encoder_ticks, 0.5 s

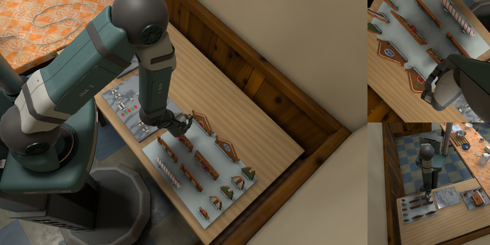R joints -25 47 138 -38 163, 461 181 157, 76 54 -35, -18 -34 -92, 0, tips 17 39 106, 19 51 107, 6 44 68. Torso joints 827. Base. Camera 340 -249 998, 10 45 -89, 100 -5 8
1765,2580,3618,1614,3907,0,17,39,106,19,51,107,6,44,68,827,0,0,2048

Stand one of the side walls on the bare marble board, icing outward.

1790,2542,3625,1957,3928,1,17,40,105,19,50,107,6,44,69,826,0,0,2048
